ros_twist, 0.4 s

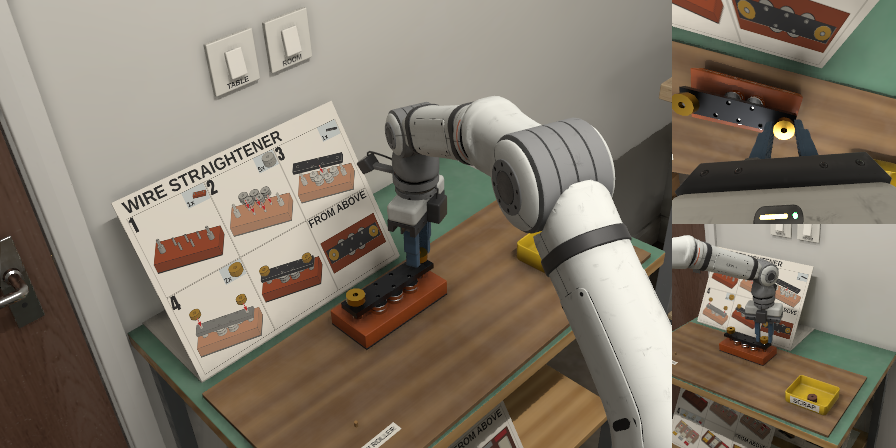R 548 -465 88, 1 0 -100, -3 -100 0, 29. Camera 147 405 825, 44 -69 -57, -88 -47 -10

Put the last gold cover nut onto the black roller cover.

twist: {linear: {x: 0.000, y: 0.000, z: -0.001}, angular: {x: 0.00, y: 0.01, z: -0.28}}
gripper: {position: 0.044}
